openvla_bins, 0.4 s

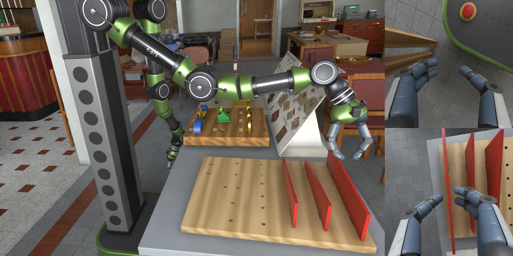R 428 73 730, -3 100 0, -98 -3 22, 20, tips 0 -20 145, 12 18 147, -12 18 146. L -82 270 1635, 26 93 25, -96 28 -7, 40, tips 0 29 146, 12 -28 147, -12 -28 147. Base. Camera 1284, -7 -91 -40

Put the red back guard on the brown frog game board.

129 139 132 128 128 128 41 128 128 128 128 128 128 128 128 128 128 128 128 128 128 128 81 128 128 128 128 128 128 128 128 128 128 128 128
